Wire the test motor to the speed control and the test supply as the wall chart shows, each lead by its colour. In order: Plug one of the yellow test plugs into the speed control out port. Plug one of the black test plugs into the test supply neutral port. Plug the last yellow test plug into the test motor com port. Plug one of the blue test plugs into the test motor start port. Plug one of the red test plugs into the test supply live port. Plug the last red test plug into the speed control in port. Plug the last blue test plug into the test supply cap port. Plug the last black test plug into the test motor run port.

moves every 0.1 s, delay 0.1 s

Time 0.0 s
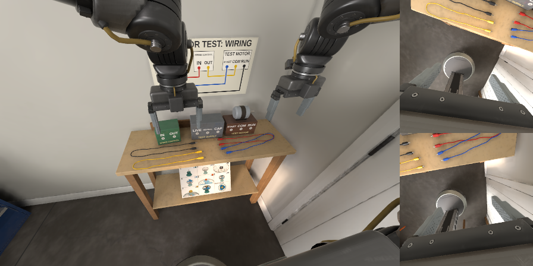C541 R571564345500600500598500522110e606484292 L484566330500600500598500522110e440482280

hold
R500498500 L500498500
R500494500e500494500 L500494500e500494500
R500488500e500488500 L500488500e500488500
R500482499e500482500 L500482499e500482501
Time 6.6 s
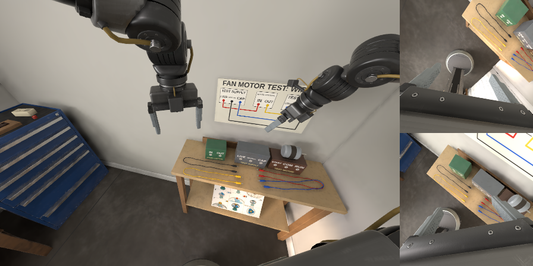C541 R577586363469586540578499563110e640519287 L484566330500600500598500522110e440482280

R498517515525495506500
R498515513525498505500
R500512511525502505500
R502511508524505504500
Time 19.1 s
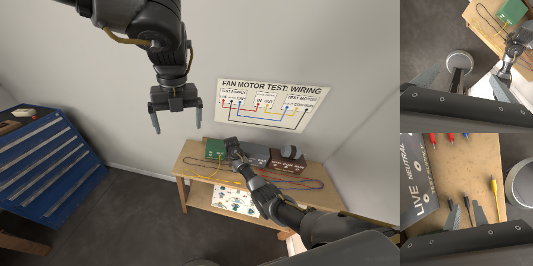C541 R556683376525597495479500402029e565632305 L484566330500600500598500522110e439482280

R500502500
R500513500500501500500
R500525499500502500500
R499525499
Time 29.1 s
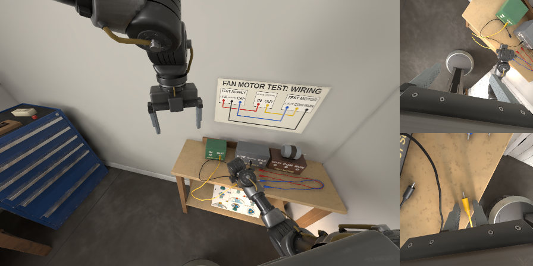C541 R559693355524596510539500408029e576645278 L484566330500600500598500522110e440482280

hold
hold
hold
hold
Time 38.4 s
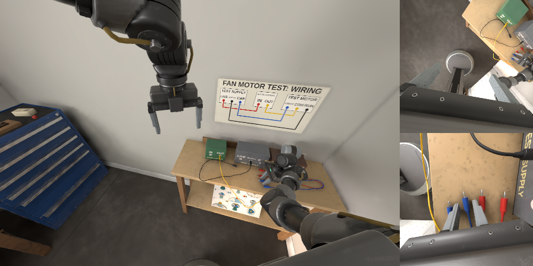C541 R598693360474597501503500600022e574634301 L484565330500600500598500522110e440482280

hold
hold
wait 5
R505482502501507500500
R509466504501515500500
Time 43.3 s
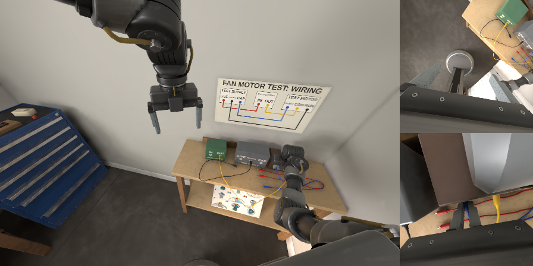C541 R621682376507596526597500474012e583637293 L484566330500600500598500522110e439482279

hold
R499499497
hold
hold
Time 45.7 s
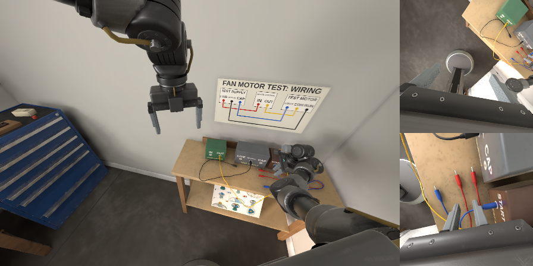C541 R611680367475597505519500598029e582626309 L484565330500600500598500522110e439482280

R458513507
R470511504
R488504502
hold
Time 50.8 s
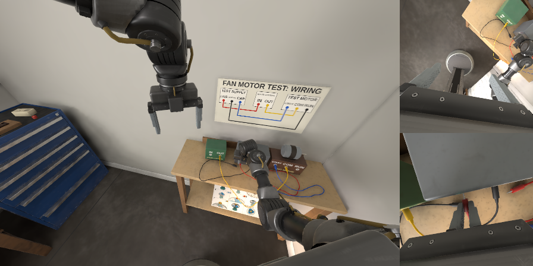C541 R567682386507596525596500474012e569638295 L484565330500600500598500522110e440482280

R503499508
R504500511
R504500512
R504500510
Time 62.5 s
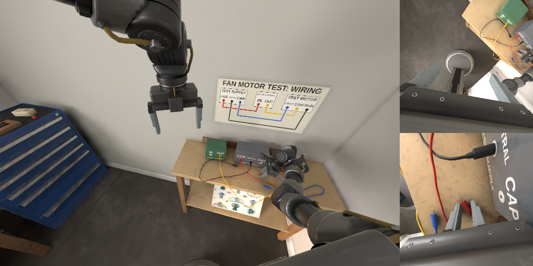C541 R601692370475596507526500597022e585630303 L484565330500600500598500522110e440482280

hold
hold
hold
R500501500
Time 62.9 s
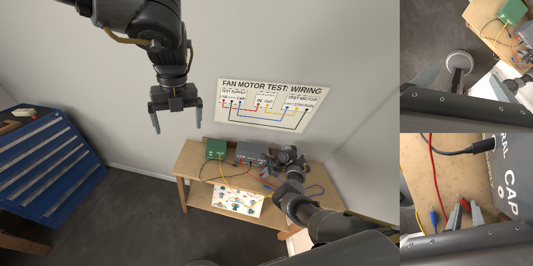C541 R601692370475596507526500597022e585630303 L484565330500600500598500522110e440482280

R501502500500500500490
R501501500500500500478
hold
hold
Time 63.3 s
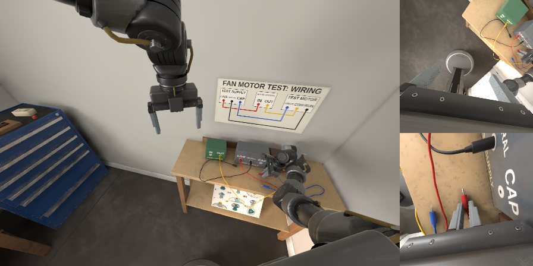C541 R601693370475596507526500597012e585630303 L484565330500600500598500522110e440482280

R500500500
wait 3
R497484501
R492468502500501500500
R484458504500503500500
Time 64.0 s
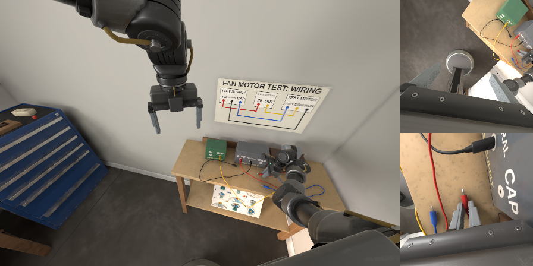C541 R601689370474596508526499596012e580629306 L484565330500600500598500522110e439482280

R474460505500507501500e447494518
R457472507501515502500e441501505
R442485509502523502500
R434494511503527503500
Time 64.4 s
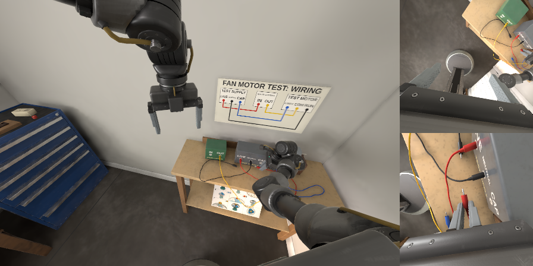C541 R591676372474596512537498593012e564628310 L484565330500600500598500522110e440482279

R432497513503528504500
R431500512503528505500
R432500512502528505500
R433500511501528504500
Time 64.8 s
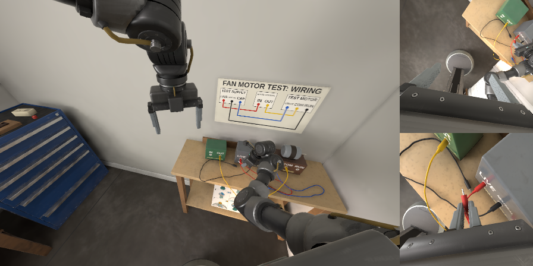C541 R564674377478594524569498572012e547635300 L484566330500600500598500522110e440482280

R435500510500528504500
R438502509499527503500
R443503510497526501500
R449506509494526498500
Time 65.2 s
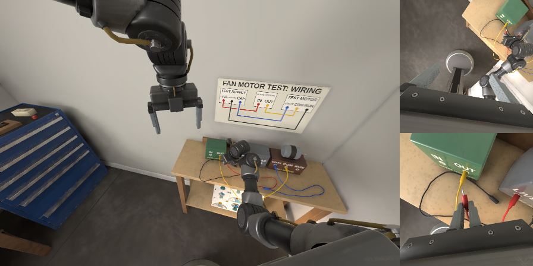C541 R538675381485594532592502539011e550640291 L484566330500600500598500522110e440482280

R455508509492527496500
R467513512494527497500
R478516515498525499500
R490513515500518500500
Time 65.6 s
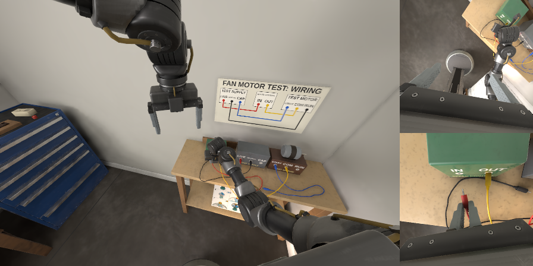C541 R519678385500596526600500503011e551634301 L484566330500600500598500522110e440482279

R497505514501509500500
R501500509
hold
hold
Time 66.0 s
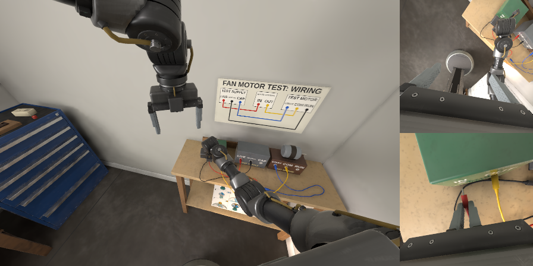C541 R516682391504596526599499486011e549630307 L484566330500600500598500522110e440482280

hold
R502501503496500501500
R503502505493500501500
R503502508491500501500
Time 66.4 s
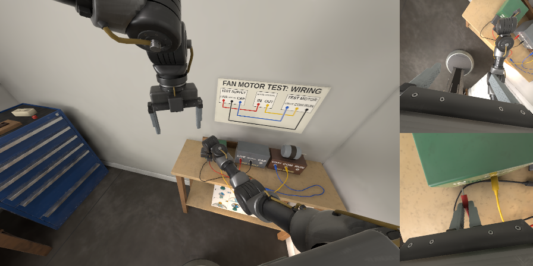C541 R517682392503597523599500486011e549629308 L484565330500600500598500522110e440482280

R502502507492500501500
R501500507495500501500
R501500505
R501500508
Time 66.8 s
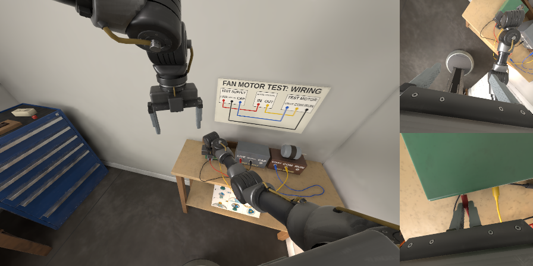C541 R518683394503599513599499486011e545623314 L484565330500600500598500522110e440482280

R502500509
R502501510
hold
R502501509
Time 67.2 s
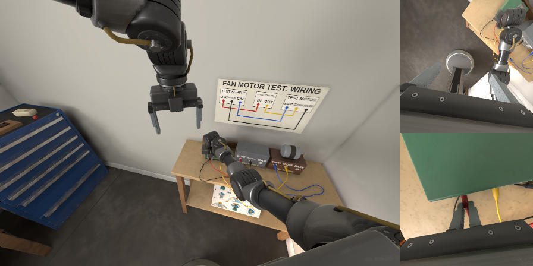C541 R518683395502599512599499486012e544621317 L484565330500600500598500522110e440482281

hold
hold
R502500504
R501500501
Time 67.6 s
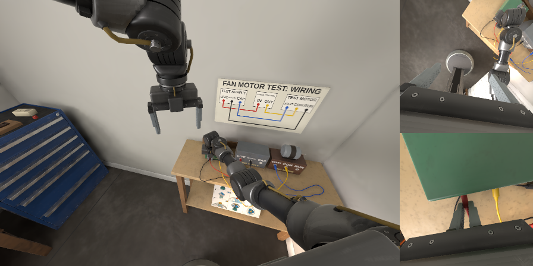C541 R518683395502599513599499486011e544621317 L484565330500600500598500522110e440482281

R501499500
R500498498
R500497497
R499496497
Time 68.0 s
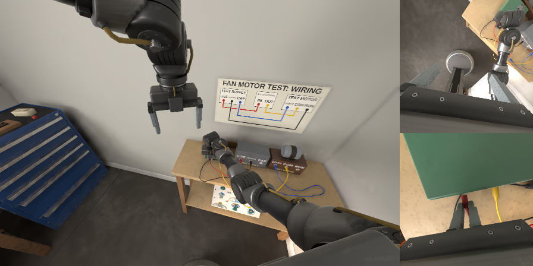C541 R517682393502599514599500486011e545623314 L484566330500600500598500522110e440482279

R500498500
R501500503
R501500505
R501499506
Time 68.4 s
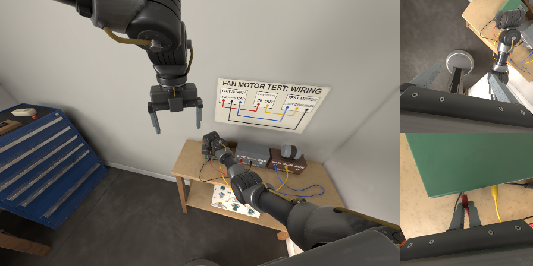C541 R518682394503599514599499486011e545622314 L484566330500600500598500522110e440482280

hold
hold
hold
R500499500
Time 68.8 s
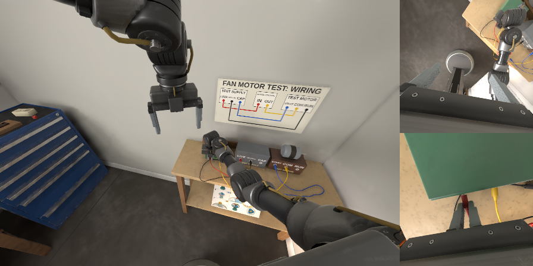C541 R518682394503599513599499486011e545621315 L484565330500600500598500522110e440482280

R499499497
R498499497
R498499498
R498499500
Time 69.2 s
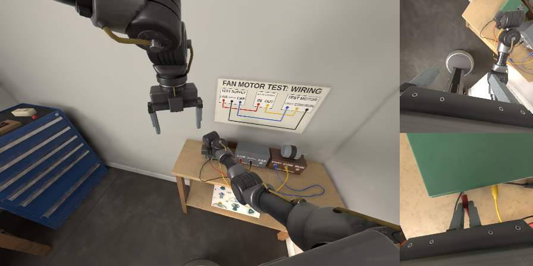C541 R517681393502599515599500486011e545623313 L484566330500600500598500522110e440482279

R499500503
R500500505
R501500506
hold
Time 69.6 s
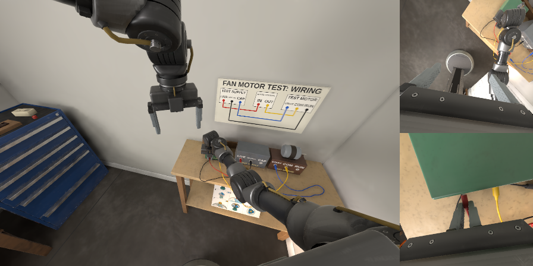C541 R517681394503599514599499486011e544622315 L484566330500600500598500522110e440482280

hold
hold
hold
R500501503
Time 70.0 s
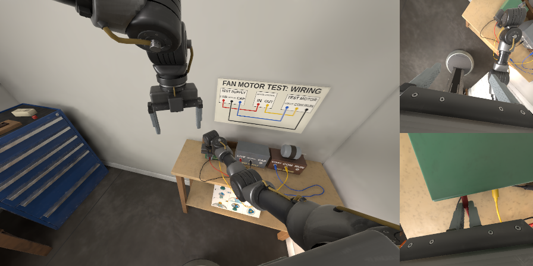C541 R517681395503599514599499485011e544621315 L484566330500600500598500522110e440482280

R500500505
R501500509
R501500511
hold
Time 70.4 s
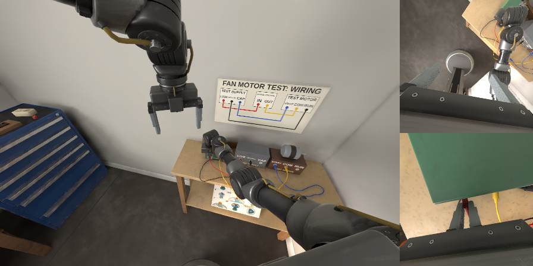C541 R517681397503599513599499486012e544619318 L484565330500600500598500522110e440482280

hold
R501499505
R501499502
R500499500
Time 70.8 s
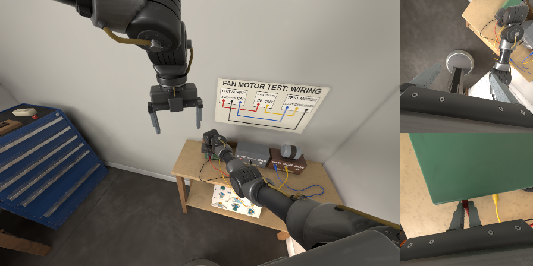C541 R517681396502599513599499486011e544619317 L484565330500600500598500522110e440482280

R500499499
hold
hold
hold
R501499501
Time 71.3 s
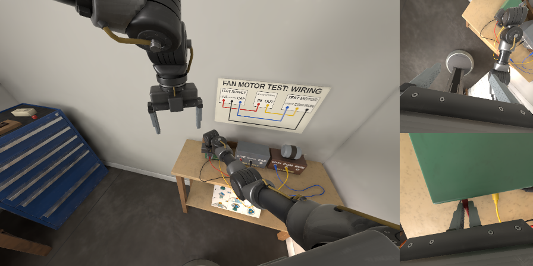C541 R517681396502599514599500486011e544620316 L484566330500600500598500522110e440482279

R502499505
R502499508
R502499509
hold
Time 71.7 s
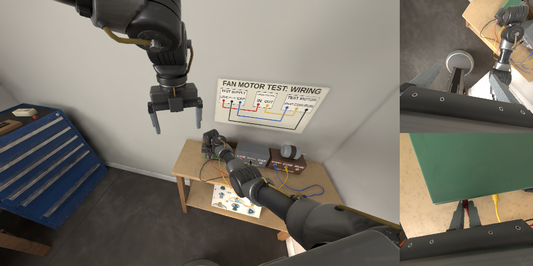C541 R517681397502599513599499486012e544618319 L484565330500600500598500522110e440482281

R502500505
R503500500
R503500498
R502499497
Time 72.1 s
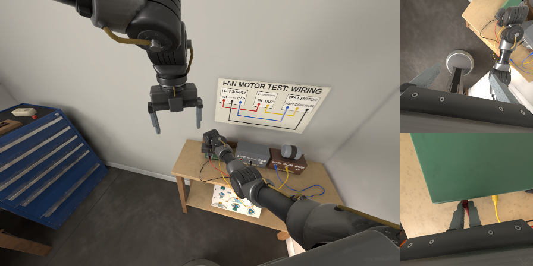C541 R517681396502599514599500486011e544620316 L484566330500600500598500522110e440482279

R502499497
hold
hold
R501500498503502499500
R500501499506504498500
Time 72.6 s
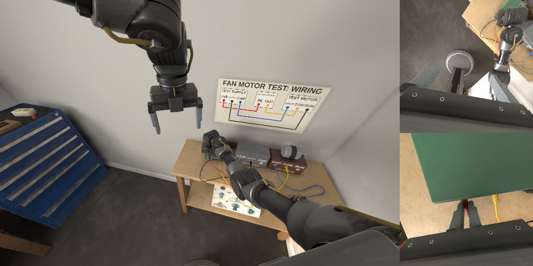C541 R517681396502599515599500486011e545620316 L484566330500600500598500522110e440482279

R500501501508505498500
R499501501507504499500
R500500503505503499500
R501500505
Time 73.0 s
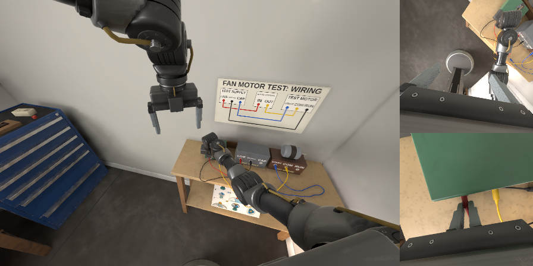C541 R517682397505597524598500482012e546624313 L484566330500600500598500522110e440482280

R502499508
R502499510
R502500510
hold
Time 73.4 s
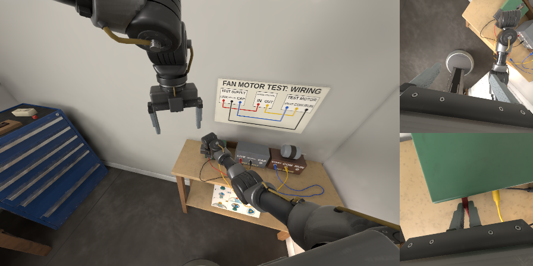C541 R517682399506597525598499480011e546622315 L484565330500600500598500522110e440482280

R501500503
R500500501
R500500499
R500500498
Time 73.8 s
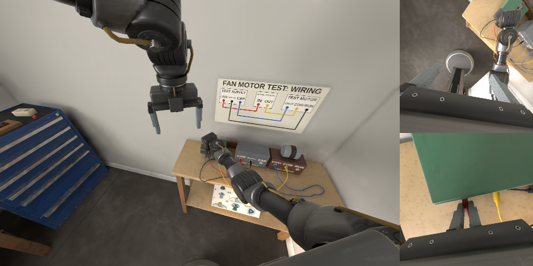C541 R517682398506597525598499480011e546622314 L484566330500600500598500522110e440482280

hold
hold
R500500498500500500521
hold
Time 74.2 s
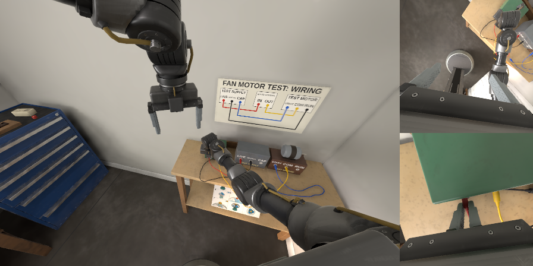C541 R517682398506596526598499480011e546623313 L484566330500600500598500522110e440482279

hold
hold
R499500500
hold
